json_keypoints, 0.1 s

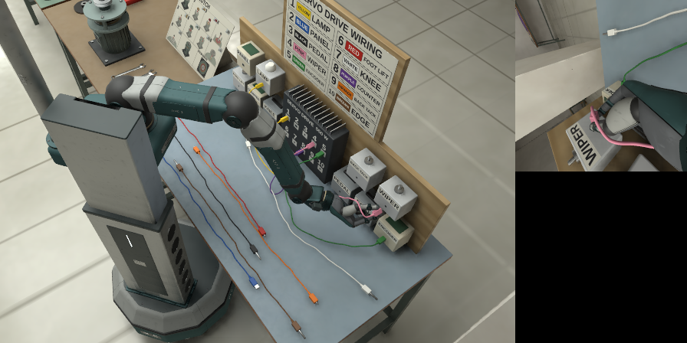R 55 -761 985, 19 -89 43, -25 -46 -85, 4, tips 13 33 126, 15 58 127, 7 45 63. Base. Camera -733 -624 2158, 57 17 -80, 29 -96 0
{"arm": {"points": [33.1, -654.7, 933.5, 58.5, -755.4, 995.0, 52.4, -766.6, 974.4], "thumb": [13.2, 32.6, 125.7], "index": [15.5, 58.4, 127.1], "middle": [6.5, 45.3, 63.3]}, "base": [0.0, 0.0, 0.000]}

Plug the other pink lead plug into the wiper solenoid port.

{"arm": {"points": [31.3, -658.5, 928.4, 58.2, -756.4, 993.1, 52.7, -766.6, 976.8], "thumb": [15.1, 45.7, 122.4], "index": [17.5, 45.3, 123.3], "middle": [6.5, 45.3, 63.4]}, "base": [0.1, 0.0, 0.000]}
